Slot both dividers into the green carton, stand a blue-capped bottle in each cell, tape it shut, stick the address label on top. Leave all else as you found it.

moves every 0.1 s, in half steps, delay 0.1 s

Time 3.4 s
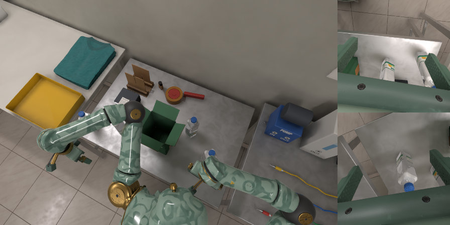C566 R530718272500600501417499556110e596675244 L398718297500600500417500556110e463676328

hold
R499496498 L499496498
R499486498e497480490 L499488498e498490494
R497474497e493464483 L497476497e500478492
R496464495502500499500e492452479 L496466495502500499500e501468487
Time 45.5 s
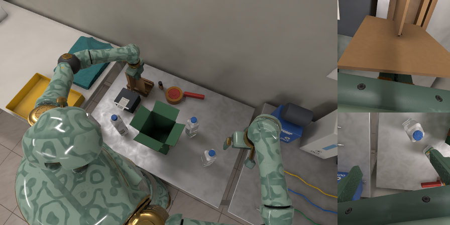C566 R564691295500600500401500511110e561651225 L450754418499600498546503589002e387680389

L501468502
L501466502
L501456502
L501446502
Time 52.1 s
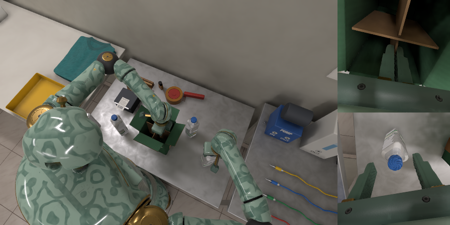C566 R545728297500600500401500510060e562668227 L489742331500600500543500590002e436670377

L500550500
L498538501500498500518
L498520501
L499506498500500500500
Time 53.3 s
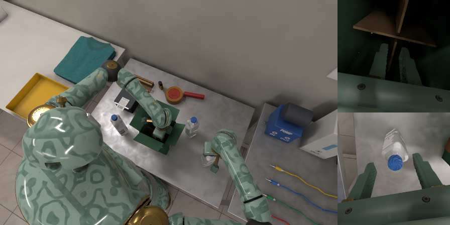C566 R545728297500600500401500510060e562668227 L489752331500600500543500590020e436677376

hold
R505526524500500500495 L500476500
R510552543 L498448501
R508560535500500500493 L499420502
R502552514 L498398501
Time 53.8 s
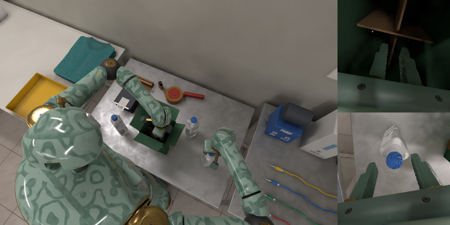C566 R546735303500600499401500510047e562672233 L489745332500600500543500590020e435670378

R498530501501500498493 L491386505500496500500
L483388513500492500500
R498500501500500500493 L465400533501486502500
L449416549501480502500
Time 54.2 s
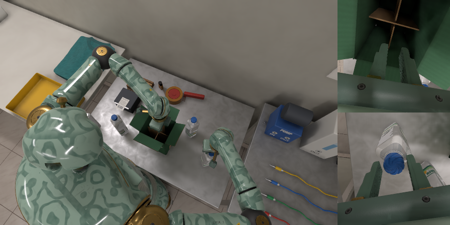C566 R546740304500600500401500510033e561674234 L486722334501600500539500592020e430652381

R500500500500500500493 L435440564500476500500
L424464571498476501500
L420490576499476502500e391500533
L423506575501478502500e397514525
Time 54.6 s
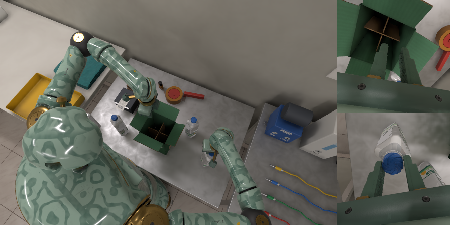C566 R546741304500600500401500510032e561674234 L472711347501600499523500597020e408646388

R500498500500500500493 L451510547501486502500
L480506518
L499500502
hold
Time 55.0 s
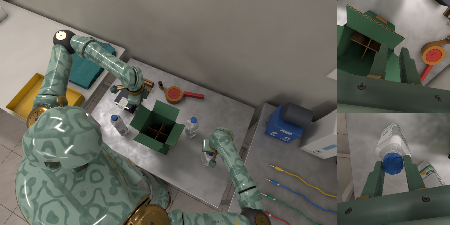C566 R546741304500600500401500510031e561675234 L463712355501600499515501599020e400648390

hold
hold
hold
R498498501
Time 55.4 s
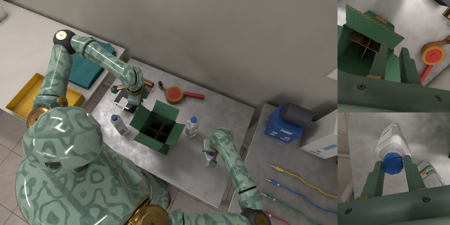C566 R546741304500600500401500510031e561675234 L463712355500600499515501599020e400648389

hold
hold
hold
R498476501 L471522529500490500500
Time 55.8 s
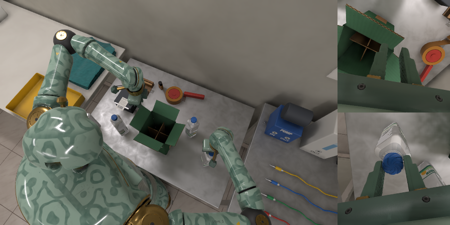C566 R546741304500600500401500511031e561675234 L463712355500600499515500599020e400648389

R495450505500498500500 L441544558500480500500
R486418516500494500500 L426558569500476500500
R478394525500488500500 L427564566500476500500
R477384529500486500500 L432568563502476499500
